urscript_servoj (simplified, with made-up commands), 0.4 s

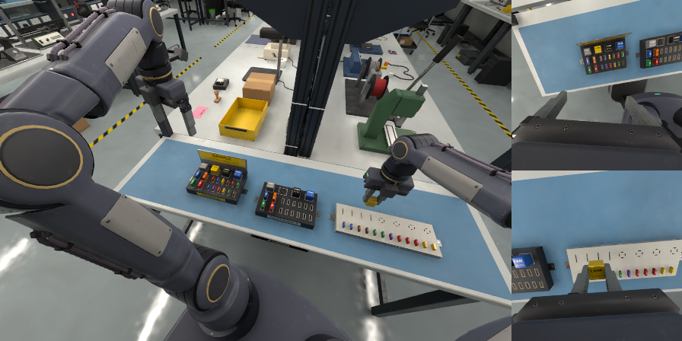R joints 1 43 29 81 -40 74 23, 526 -105 113, 0 0 -100, 27 -96 0, 27. L joints 9 -6 -14 77 -20 100 -28, 298 456 338, 0 0 -100, 0 -100 0, 110. Torso joints 480. Base. Camera 39 41 650, 56 34 -76, 52 -85 0
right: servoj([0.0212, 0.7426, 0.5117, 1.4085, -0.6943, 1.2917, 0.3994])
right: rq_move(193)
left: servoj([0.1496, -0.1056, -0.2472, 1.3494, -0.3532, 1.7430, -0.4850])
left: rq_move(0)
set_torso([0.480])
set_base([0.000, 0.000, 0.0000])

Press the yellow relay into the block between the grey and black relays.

right: servoj([-0.1983, 0.8392, 0.5097, 1.3717, -0.6892, 1.3005, 0.6120])
right: rq_move(255)
left: servoj([0.1500, -0.1058, -0.2480, 1.3505, -0.3523, 1.7419, -0.4857])
set_base([0.000, 0.000, -0.0002])
